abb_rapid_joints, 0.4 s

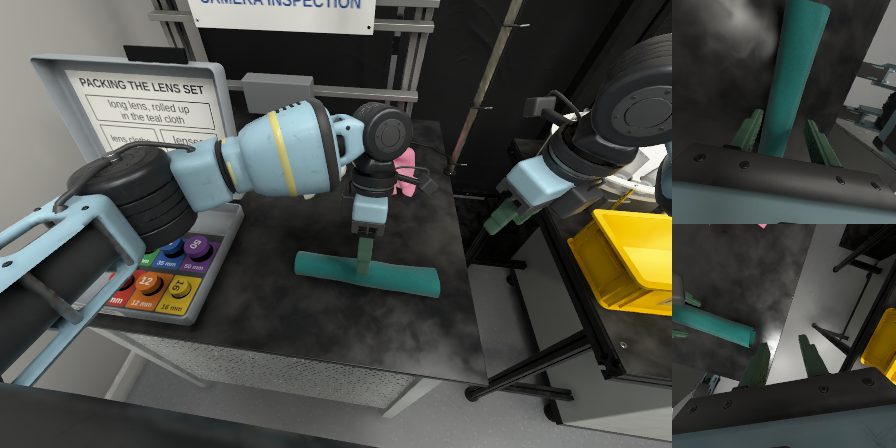R joints 110 46 -66 111 83 -99 32, 510 -204 145, 15 8 -99, 51 -86 0, 41. L joints 109 7 -81 74 97 -103 -23, 480 0 54, -37 0 -93, -93 3 37, 58. Torso joints 362. Base. Head 8 50. Camera 206 11 459, 64 9 -77, 14 -99 0
T_ROB_R: MoveAbsJ [109.6,45.7,-66.4,111.0,83.0,-99.2,31.9], vmax, fine, tool0;
T_ROB_R: g_MoveTo 40.9;
T_ROB_L: MoveAbsJ [109.1,7.3,-81.0,73.7,97.3,-102.8,-23.5], vmax, fine, tool0;
T_ROB_L: g_MoveTo 58.0;
Set_torso [362.2];
Set_base [0.0,0.0,0.0];
Set_head [8.0,49.9];

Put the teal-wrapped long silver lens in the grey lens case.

T_ROB_L: MoveAbsJ [107.0,7.9,-81.7,75.0,95.8,-101.1,-23.7], vmax, fine, tool0;
Set_base [0.0,0.2,0.0];
